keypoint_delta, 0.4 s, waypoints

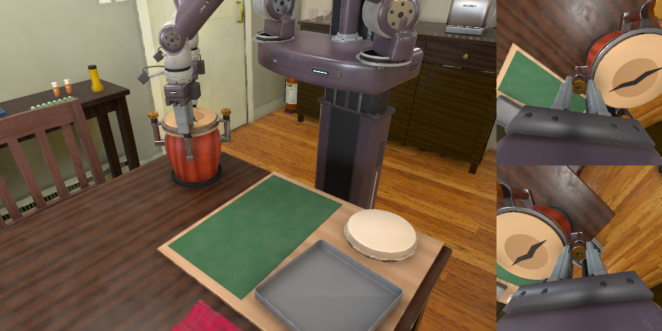R -185 383 1063, -1 100 0, -12 0 99, 28. L -175 382 855, 0 100 0, 18 0 98, 28. Base. Camera 597, -1 51 86, 100 3 0

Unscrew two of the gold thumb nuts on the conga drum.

R500500501496500526503500472 L500500499496500474505500528 B500500500
